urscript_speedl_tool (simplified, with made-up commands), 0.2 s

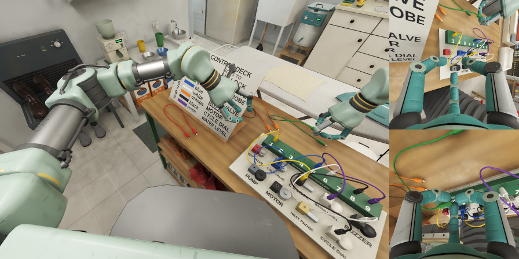R 466 476 361, -21 98 3, -20 -1 -98, 10, tips 0 -15 132, 10 6 131, -11 7 132. L 159 379 381, 70 71 -8, 70 -70 -9, 34, tips 0 25 146, 22 -12 147, -22 -12 147. Base. Camera 1408, 0 78 63, 100 0 0

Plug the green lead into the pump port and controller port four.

right: speedl(in_tool([-0.243, 0.022, -0.048, 0.09, -0.83, -0.91]), a=5)
right: rq_move(255)
right: set_thumb([0.000, 0.000, 0.000])
right: set_index([0.000, 0.000, 0.000])
right: set_middle([0.000, 0.000, 0.000])
left: speedl(in_tool([-0.003, 0.006, 0.008, 0.00, 0.00, 0.00]), a=5)
left: rq_move(194)
left: set_thumb([0.000, 0.000, 0.000])
left: set_index([0.000, 0.000, 0.000])
left: set_middle([0.000, 0.000, 0.000])
set_base([0.000, 0.000, 0.00])
